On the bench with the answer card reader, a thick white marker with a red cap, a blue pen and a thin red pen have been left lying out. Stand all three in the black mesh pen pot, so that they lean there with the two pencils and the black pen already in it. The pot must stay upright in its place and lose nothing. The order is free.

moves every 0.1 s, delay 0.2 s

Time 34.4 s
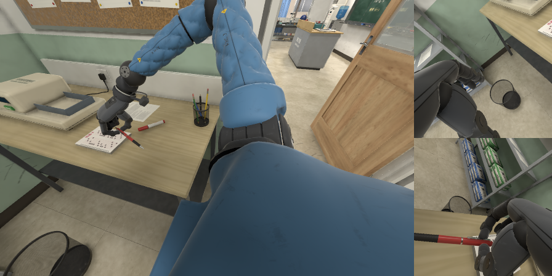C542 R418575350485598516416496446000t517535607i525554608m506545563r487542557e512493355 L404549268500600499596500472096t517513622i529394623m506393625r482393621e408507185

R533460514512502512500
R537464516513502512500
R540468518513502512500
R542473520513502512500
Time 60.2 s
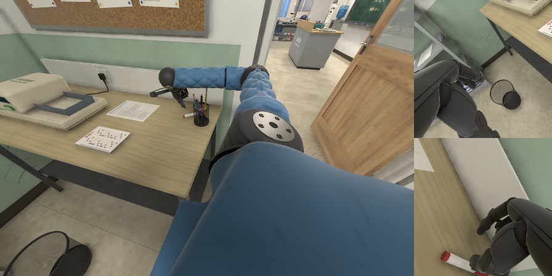C542 R466588413527595516488487598020t516521623i526572625m506544575r487540567e534539367 L404548268500600499596500472096t517513622i529394623m506393625r482393621e408507184

R502504499
hold
R501498499500500500500
hold
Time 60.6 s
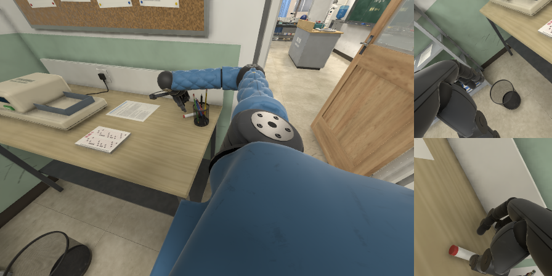C542 R466591413528595512493490599020t516521623i526572625m506544575r487540567e533539367 L404548268500600499596500472096t517513622i529394623m506393625r482393621e408507184

R500502498
R500511496
R500517496
R500519496
R500516497
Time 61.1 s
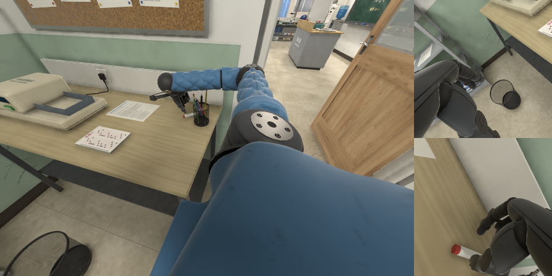C542 R466595412528595512493490599020t516521623i526572625m506544575r487540567e532539367 L404548268500600499596500472096t517513622i529394623m506393625r482393621e408507184

R501513498
R500509498
R501506499
R501502499
